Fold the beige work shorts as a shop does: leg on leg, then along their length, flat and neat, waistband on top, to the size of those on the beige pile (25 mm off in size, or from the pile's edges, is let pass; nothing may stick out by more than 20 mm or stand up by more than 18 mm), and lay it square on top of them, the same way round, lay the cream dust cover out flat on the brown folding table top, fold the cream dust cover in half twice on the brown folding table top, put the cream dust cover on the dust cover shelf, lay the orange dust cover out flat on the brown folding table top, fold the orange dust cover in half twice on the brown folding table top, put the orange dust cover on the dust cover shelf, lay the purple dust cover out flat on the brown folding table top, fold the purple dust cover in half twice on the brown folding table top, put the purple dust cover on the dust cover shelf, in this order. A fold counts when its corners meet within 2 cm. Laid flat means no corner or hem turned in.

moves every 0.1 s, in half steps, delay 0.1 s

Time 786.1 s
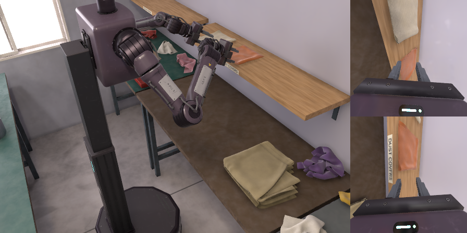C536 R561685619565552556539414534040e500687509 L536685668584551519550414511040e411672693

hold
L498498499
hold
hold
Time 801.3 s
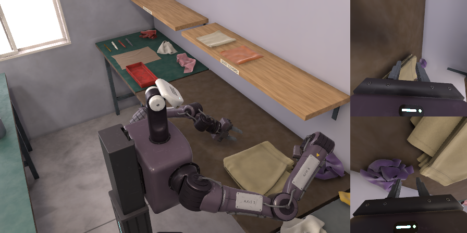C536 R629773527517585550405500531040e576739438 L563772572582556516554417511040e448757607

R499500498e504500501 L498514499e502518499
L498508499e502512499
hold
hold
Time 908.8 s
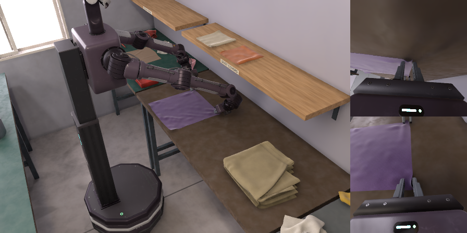C536 R545793657464572560588503548020e495702601 L514793719527571436591503542019e433702728

R488504496 L488502496
R488504496500500500495 L488504496500500500495
R487506495 L487504495
R487506495498500499497 L488504496500498500497
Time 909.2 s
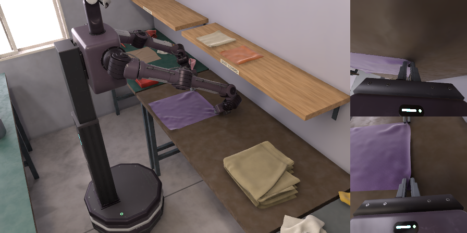C536 R544793656464571560588503548010e496701599 L513793718527571436591503542008e432702730

R485506494 L487504495
R485506494 L486504493502500501500
R484506492 L486504493
R484506492 L486504493
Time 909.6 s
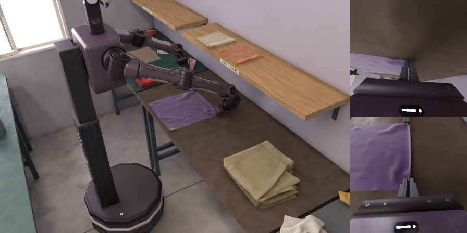C536 R543793656465572560588502548006e497700596 L512792718528572436590502543003e429702733

hold
hold
hold
hold
R486504493498500499500 L488500494
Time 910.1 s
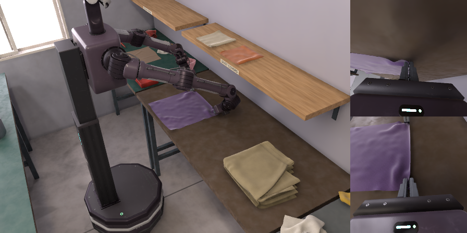C536 R542793656465572560588502548005e497699596 L511792718528572436590502543003e429702734

R482500491499500497500 L482496491503500499500
R477494488502500496500 L479490489502500496500
R474484489503500495500 L478482491503500495500
R479478489502500492495 L478478491504500493500
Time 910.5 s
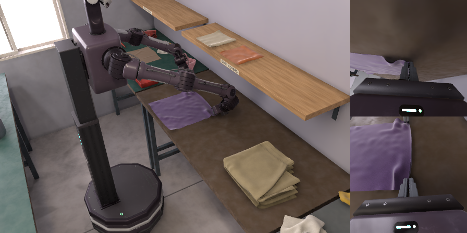C536 R540792654467572561588500548003e498697585 L509791716529572437590500543002e421701741

R480476490502500492500 L480478492504500493500
R480480492503500495500 L481480493503500495500
R483482494505500496500 L484482492503502495500
R488484494 L488486494501502494500
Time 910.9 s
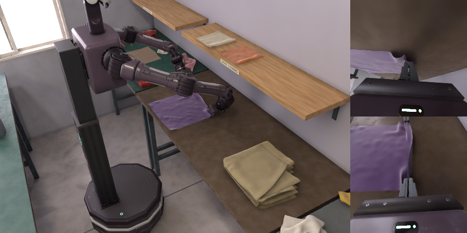C536 R536788652471572563588494548002e498695573 L505787715533572439590495543002e413701748

R491488495501500498500 L491490495
hold
hold
R497498501
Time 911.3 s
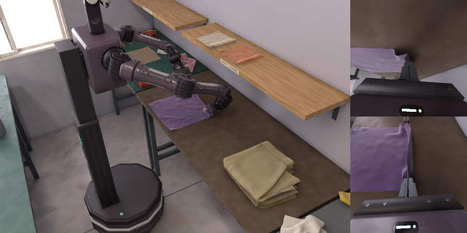C536 R535786651472572563588493548002e497694571 L503785714534572439590493542002e411701749

L496498498
hold
hold
hold
R500500500
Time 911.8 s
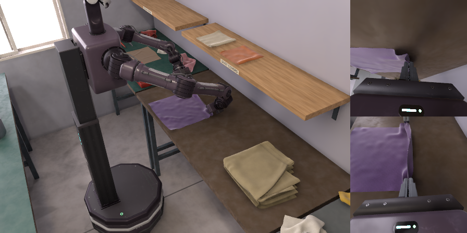C536 R535786652471572563588493548002e497694571 L503785714534572439591493542002e411701749

L499500502
R500500500
hold
hold
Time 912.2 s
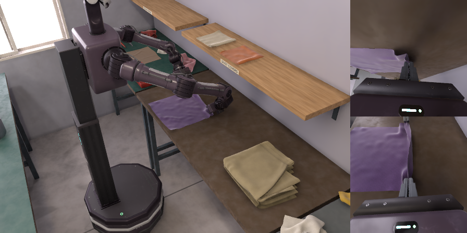C536 R535786652471572563588493548002e498694572 L504786714534572439591493542002e411701749

hold
R493488496501500498500 L492488498501498498500
R488478494503500495500 L487478495502498496500
R478464491504500493500 L478466491504500493500
R471458487505500491500 L472458485505502491500
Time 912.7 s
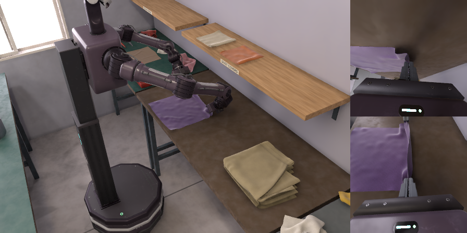C536 R534783651473572564587490548002e496692565 L502783713536572440590491543002e406700752

R469458486505500491500 L468458484505500491500
R465464484505500491500 L465462484505500491500
R462468483505500491500 L464468483505500491500
R458470481505500491500 L460472482505500491500
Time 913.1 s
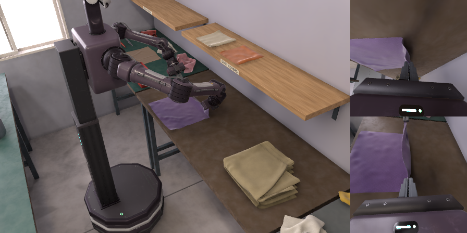C536 R527775648479572566587482547002e491688552 L495774710541571443589483542002e394697757

R458472481506498492500 L456476480503500490500
R456478480506498492500 L455478479503500490500
R455482479505500491500 L455480479505502491500
R456486477505500491500 L455484479505502491500
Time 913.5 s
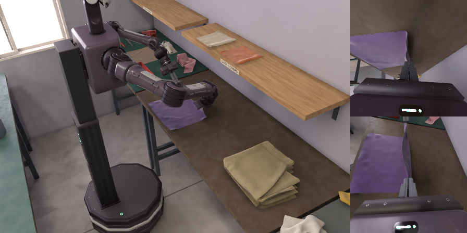C536 R517769643483570569585475547002e484685541 L486769706546570445588475541002e383695760

R456492477504500493500 L453492478504500493500
R454498476504500493500 L451498477504500493500
R456504477504500493500 L453506478501500494500
R455510479505500496500 L453512478501500494500
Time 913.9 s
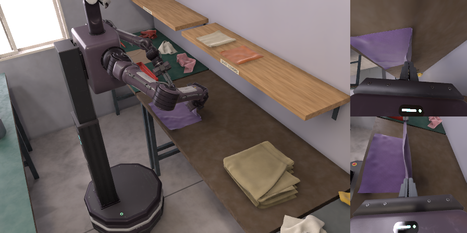C536 R508768638487569571583469546002e477683533 L476768701549569447586469540002e373694761

R455514479502500496500 L452514480
R455516479502500496500 L454516481502500496500
R455520479 L456520480
R456524480 L456524480
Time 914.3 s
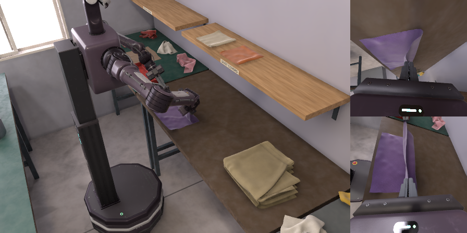C536 R499771634489569572583466545002e473681529 L467771697552568448585466540002e367693760

R461528480 L458528481
R463530481 L462530483
R464534482 L464532483
R466536483 L464534483
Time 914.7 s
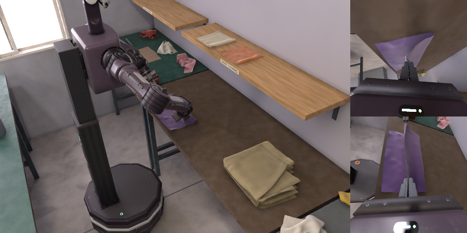C536 R490778629489568572583466545002e470681527 L457778692552568448585466540002e362694759

R467536485 L465536484
R469534486 L467536485
R479526489 L476528490
R486516493 L485518494
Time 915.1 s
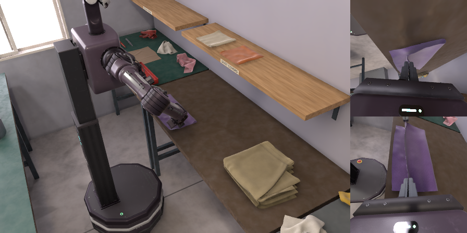C536 R483786626489568572583466545002e470683527 L450786689552568448585466540002e361696758

R492508498 L493508496
L498502499
hold
hold
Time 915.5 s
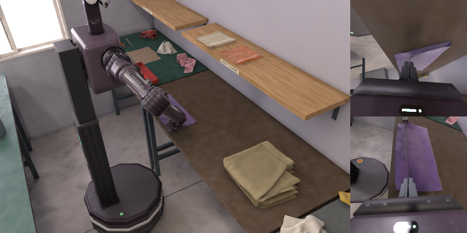C536 R482788625489568572583466545002e470684527 L449787688552568448585466540002e361697758

hold
hold
hold
L500498500
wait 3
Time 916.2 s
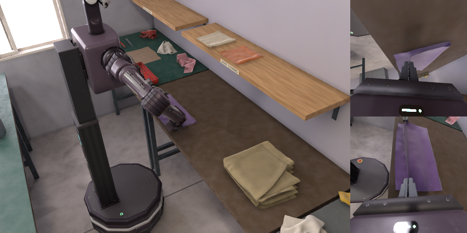C536 R482788625489568572583466545002e470684527 L449787688552568448585466540002e361697758

R496500498 L496502498502500501500
R494504499 L495506497504500502500
R492506498 L492508498505500503500
R492508498 L492510498505500503500
R493506496 L495508497504500502500
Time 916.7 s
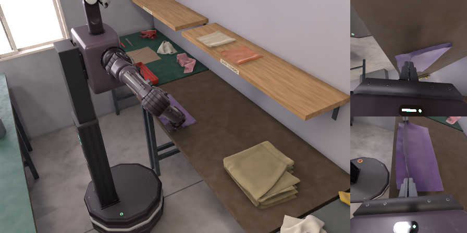C536 R481789625489568572583466545002e470684527 L449789688551570450586466539002e361697758

R495504497501500498514 L496504500504500502506
R498500499501500498506 L497502501
hold
hold
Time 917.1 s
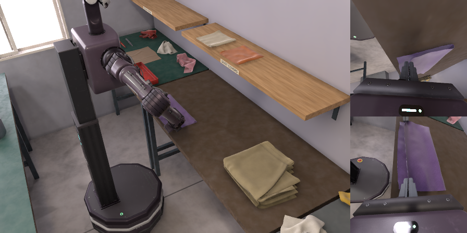C536 R480790625489568572582465545003e470684528 L448790688550572452586466538006e362698758

R497500501500500500504 L498498499501500498507
R494498499 L495496497
R489496495500500500514 L488496496500500500506
R488494494 L487496495
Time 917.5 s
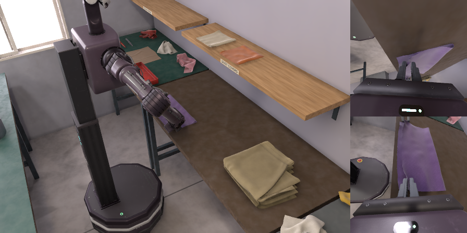C536 R480790625489568572582465545017e470684527 L447789687550572452586465538019e361697758

R488494494500500500506 L487496495500500500507
R487496495 L487496495
R489496495500500500506 L489496495500500500506
R489496495 L489498495
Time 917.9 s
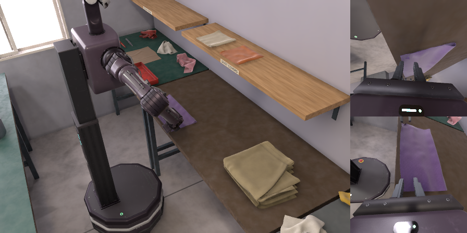C536 R477789623489568572582465545031e469683526 L445789686550572452586466538032e360696758

R488496494 L488498496
R488496494 L488496496
R488496494 L487494495
R489490495 L488490496
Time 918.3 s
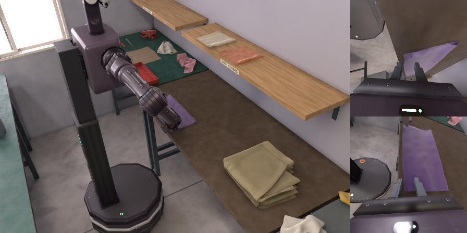C536 R475788622489568572582465545032e467682525 L443788686550572452586466538032e358695758

R494484495 L491484495
R496474494 L492474498
R496468494 L494468499497500501500
R506468496496500507500 L500468504495500506500
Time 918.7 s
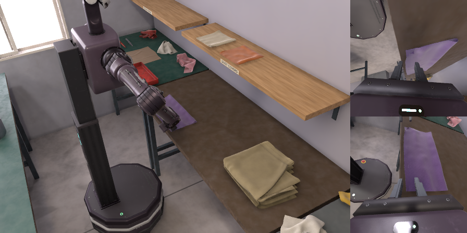C536 R474784621489568572582465545032e465678523 L441784685550572452586466538032e356692758

R516472499493500514500 L511470510490500511500
R524478506490498520500 L520476513485500517500
R529484508489498521500 L523482516484500519500
R523488507492500516500 L518488514488500514500
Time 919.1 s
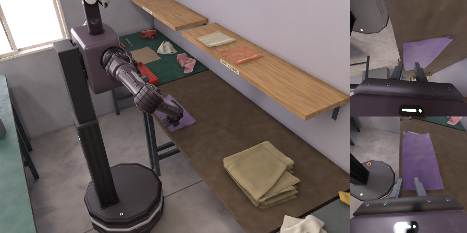C536 R478778621481571568585478547032e466678524 L444778687543572445589478541032e358691759

R512492504495500511500 L510492507493500510500
R503496499497500505500 L502496501495500504500
R500498500 L498498499
hold
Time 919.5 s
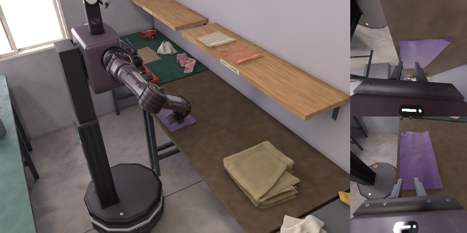C536 R481777622476572566587486547032e468679525 L446777689538572442590486542032e360691759

hold
hold
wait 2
R498500499 L498502499
hold
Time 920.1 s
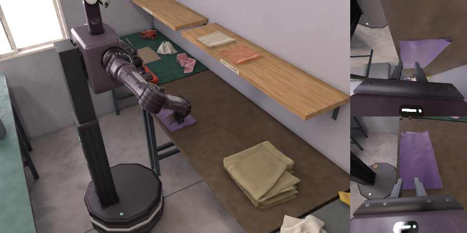C536 R481777622476572566587486547032e468679525 L446777689539571442590486542032e360692759

L497500501
hold
hold
hold
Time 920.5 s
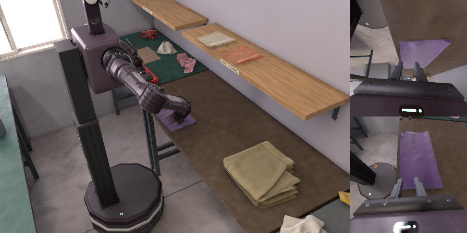C536 R481777622476572566587486547032e468679525 L446777689539571442590486542032e360691759

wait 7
R501500503498504499500 L504502500505496503500
R505502507497508496500 L513506500511494505500
R511506510496510495500 L521510502516490508500
R514508512496514495500 L525514504520488508500e545518501
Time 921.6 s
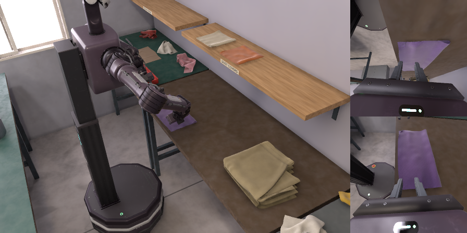C536 R483778623481573565589485543032e468679525 L449779689538577449588486545032e364694759

R514510512494516495500 L527518505522488509500
R511514510493514496500 L525522504520488508500
R508518506495510497500 L519526503516490508500
R506522505497508496500e515506510 L510530503512492506500
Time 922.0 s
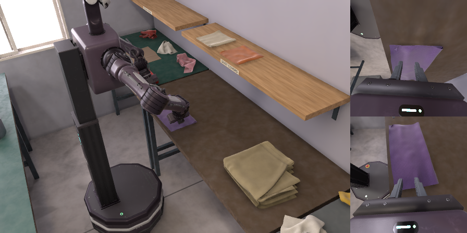C536 R486782625489577563592484535032e470681527 L455784690536586464585485550032e373699759

R501524503 L504532502
R500522500 L497530501504500502500
R494520499 L495522502502500501500
R494512499 L495514502
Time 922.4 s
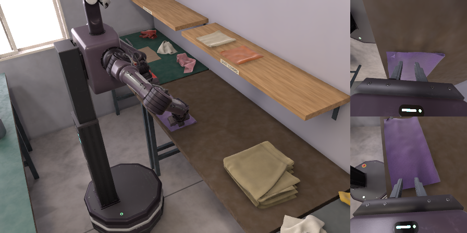C536 R486787626491577563593484533032e472683529 L455790690535588468584485551032e376702758

R496506498 L493508501
R498502499 L491502500
R498504499 L490498502
R498506499 L487498503
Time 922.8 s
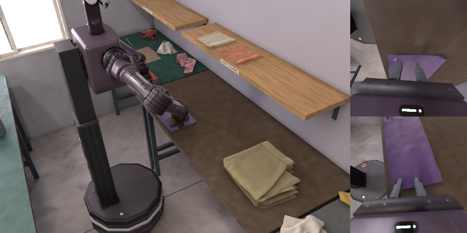C536 R486788626491577563593484533032e472684529 L454791691535588468584485551032e375702758

R497506501 L486500502
R497506501 L486500502
R496506498 L487500503
R496506498 L487500503
